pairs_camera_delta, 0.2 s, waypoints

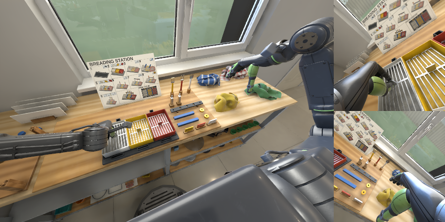R 311 -124 482, 0 66 75, -35 -70 62, 96, tips 15 -12 123, 21 106 124, 4 106 125, -13 107 122, -28 104 102. L -266 120 558, -5 60 80, 48 72 -51, 0, tips 15 -43 124, 17 -55 125, 6 -45 62, -10 -43 56, -22 -42 51. Base. Camera 1372, 0 -66 -75

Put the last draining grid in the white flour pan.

R: position x=+0 y=+0 z=+0 | L: position x=+0 y=+3 z=+4 rotation rx=+0.1 ry=+0.0 rz=+0.0 thumb thumb_x=+7 thumb_y=-34 thumb_z=-20 index index_x=+7 index_y=+34 index_z=-21 middle middle_x=+0 middle_y=+0 middle_z=+0 ring ring_x=+0 ring_y=+0 ring_z=+0 little little_x=+0 little_y=+0 little_z=+0 | base forward=+0 left=+0 turn_left=+0.0
